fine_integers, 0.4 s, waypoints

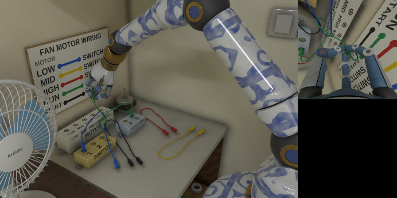R 729 -94 167, 55 1 -84, 84 0 55, 10, tips 0 -17 147, 11 -2 143, -11 -1 143. Base. Camera 74 531 586, 49 -75 -45, -83 -55 0
72881,-9444,16699,18984,18922,5701,996,0,-1688,14681,1124,-162,14267,-1065,-99,14272,0,0,0

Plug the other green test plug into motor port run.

74434,-9618,12899,18459,18311,6475,973,0,-1566,14643,-1077,-440,12986,1026,-381,12993,-9,-7,-1
